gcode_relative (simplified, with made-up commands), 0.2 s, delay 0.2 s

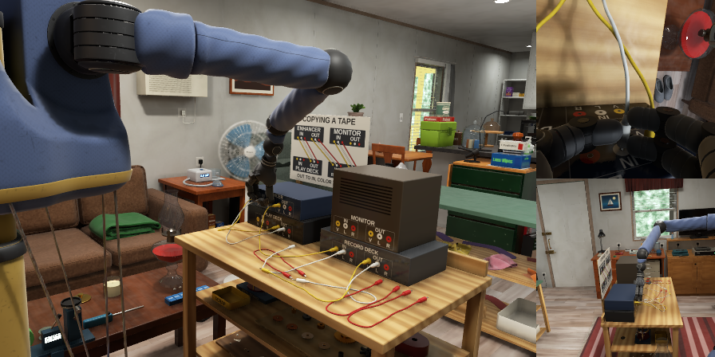R 876 24 925, 16 39 -91, 15 90 42, 3, tips 0 -14 159, 15 10 160, -15 11 160. Base. Camera -413 -1041 1319, 77 61 -18, 62 -78 3

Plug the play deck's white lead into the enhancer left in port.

G91 G1 X-3.6 Y2.3 Z-4.3 A-0.3 B-1.2 C-1.3 S11.7
M100 (thumb) 0.0 -3.1 0.1
M100 (index) 0.0 3.6 0.1
M100 (middle) 0.0 3.1 0.0
